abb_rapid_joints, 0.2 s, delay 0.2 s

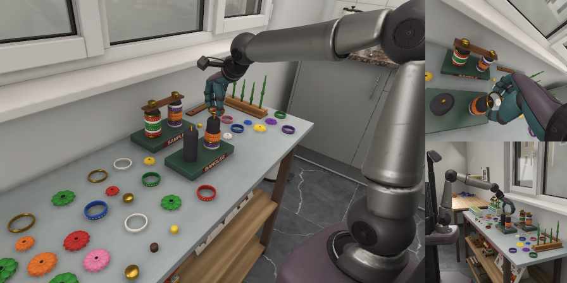R joints 1 13 10 93 -19 39 27, 587 53 174, 0 0 -100, 99 -14 0, 47, tips 15 14 124, 21 75 125, 4 79 126, -12 72 121, -27 73 110. Torso joints 467. Base. Camera -56 505 536, 69 -49 -53, -54 -84 8
MoveAbsJ [0.7,13.4,9.6,93.5,-18.6,38.7,26.7], vmax, fine, tool0;
g_MoveTo 47.3;
Set_thumb [15.5,14.5,124.4];
Set_index [20.9,74.9,125.3];
Set_middle [3.7,78.6,125.7];
Set_ring [-12.1,71.5,121.2];
Set_little [-27.2,73.2,109.5];
Set_torso [466.8];
Set_base [0.0,0.0,0.0];

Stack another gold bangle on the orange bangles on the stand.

MoveAbsJ [0.3,14.0,9.3,94.1,-19.2,37.7,27.6], vmax, fine, tool0;
g_MoveTo 32.7;
Set_thumb [15.3,19.3,124.8];
Set_index [20.7,72.2,124.6];
Set_middle [3.8,76.6,125.3];
Set_little [-27.1,73.9,109.5];
Set_base [0.0,-0.1,0.0];
